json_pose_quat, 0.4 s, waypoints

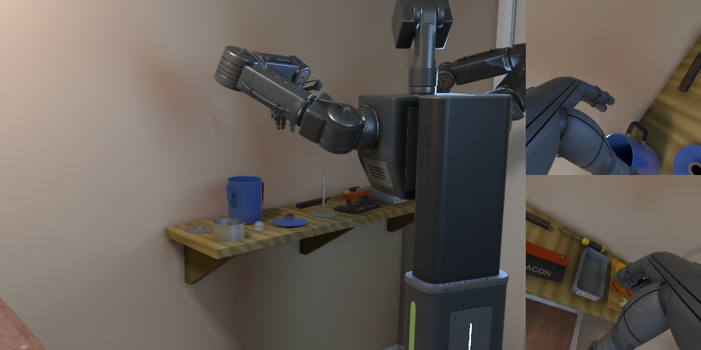R 482 -300 292, 0 0 -100, 100 0 0, 81, tips 13 -10 103, 18 89 104, 3 90 105, -11 90 102, -24 88 86. L 548 151 310, 0 0 -100, -100 0 0, 81, tips 13 11 103, 20 -89 104, 5 -90 105, -9 -34 58, -19 -33 53. Base. Camera -1156 837 490, 93 -33 -18, -34 -94 0
{"right": {"position": [0.482, -0.300, 0.292], "rotation": [0.001, -0.707, -0.707, 0.000], "gripper": 0.081, "thumb": [0.013, -0.010, 0.103], "index": [0.018, 0.089, 0.104], "middle": [0.003, 0.090, 0.105], "ring": [-0.011, 0.090, 0.102], "little": [-0.024, 0.088, 0.086]}, "left": {"position": [0.548, 0.151, 0.310], "rotation": [0.000, 0.708, -0.707, -0.001], "gripper": 0.081, "thumb": [0.013, 0.011, 0.103], "index": [0.020, -0.089, 0.104], "middle": [0.005, -0.090, 0.105], "ring": [-0.009, -0.034, 0.058], "little": [-0.019, -0.033, 0.053]}, "base": [0.000, 0.000, 0.000]}

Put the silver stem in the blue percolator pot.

{"right": {"position": [0.483, -0.300, 0.292]}, "left": {"position": [0.555, 0.132, 0.295], "gripper": 0.062, "thumb": [0.013, -0.002, 0.105], "index": [0.020, -0.073, 0.105], "middle": [0.005, -0.076, 0.105], "ring": [-0.008, -0.034, 0.055], "little": [-0.018, -0.033, 0.050]}, "base": [0.000, 0.000, -0.001]}
